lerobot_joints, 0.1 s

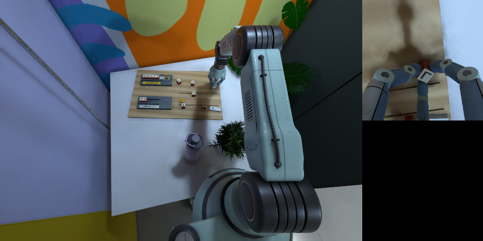R joints 12 64 67 1 45 133, 605 -133 786, -1 -1 -100, -83 -56 1, 22, tips 0 -11 147, 19 11 147, -21 12 147. Torso joints 313. Base. Head -12 63. Camera 31 197 1545, 44 -9 -89, -21 -98 0
{"j1.pos": 11.8, "j2.pos": 64.4, "j3.pos": 66.8, "j4.pos": 0.7, "j5.pos": 44.5, "j6.pos": 133.4, "grip.pos": 15, "thumb_x.pos": 0.0, "thumb_y.pos": -11.3, "thumb_z.pos": 146.6, "index_x.pos": 18.6, "index_y.pos": 11.0, "index_z.pos": 147.1, "middle_x.pos": -20.7, "middle_y.pos": 12.0, "middle_z.pos": 146.6, "t1.pos": 313.3, "forward.pos": 0.0, "left.pos": 0.0, "turn_left.pos": 0.0, "pan.pos": -12.1, "tilt.pos": 63.1}

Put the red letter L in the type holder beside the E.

{"j1.pos": 11.8, "j2.pos": 64.5, "j3.pos": 66.7, "j4.pos": 0.7, "j5.pos": 44.5, "j6.pos": 133.4, "grip.pos": 3, "thumb_x.pos": 0.0, "thumb_y.pos": -6.1, "thumb_z.pos": 142.5, "index_x.pos": 7.0, "index_y.pos": 4.4, "index_z.pos": 141.5, "middle_x.pos": -10.1, "middle_y.pos": 5.9, "middle_z.pos": 142.1, "t1.pos": 313.3, "forward.pos": -0.1, "left.pos": -0.1, "turn_left.pos": 0.0, "pan.pos": -12.1, "tilt.pos": 63.1}
